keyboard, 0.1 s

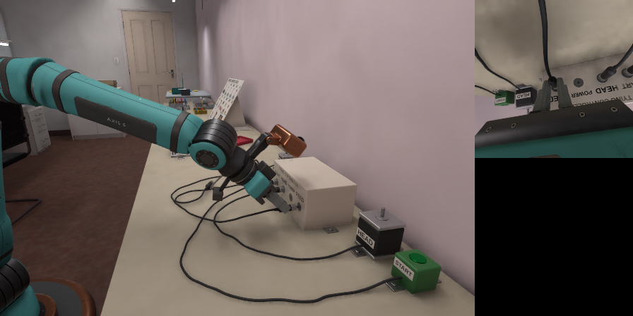R 104 311 575, 69 71 15, -21 0 98, 14. Camera 369, 0 32 95, 100 1 0

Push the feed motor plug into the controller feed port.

> d4 r1 w1 x14
